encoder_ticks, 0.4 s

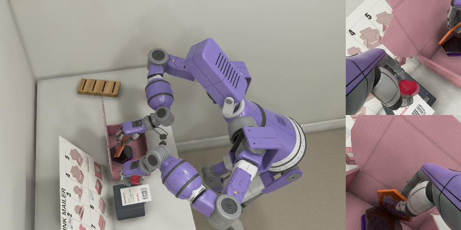R joints 134 31 -101 125 26 -88 99, 573 -28 92, 50 0 -87, 87 1 50, 0, tips 16 38 125, 20 55 125, 2 52 125, -12 50 120. L joints 139 59 -85 112 83 -73 36, 542 188 137, -2 1 -100, -94 34 2, 31, tips 15 -23 124, 21 -71 126, 3 -69 125, -13 -63 122. Torso joints 289. Base. Camera 566 1080 1559, -12 -64 -76, -98 18 1
3576,2403,898,3465,2346,1049,3180,0,16,38,125,20,55,125,2,52,125,-12,50,120,3627,2724,1086,3324,2988,1212,2452,31,15,-23,124,21,-71,126,3,-69,125,-13,-63,122,289,0,0,2048

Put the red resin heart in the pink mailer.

3571,2402,901,3456,2362,1057,3172,0,16,37,125,20,56,125,2,53,124,-12,51,120,3627,2724,1086,3324,2988,1212,2452,17,19,-57,112,20,-48,118,4,-58,121,-13,-63,122,289,0,0,2048
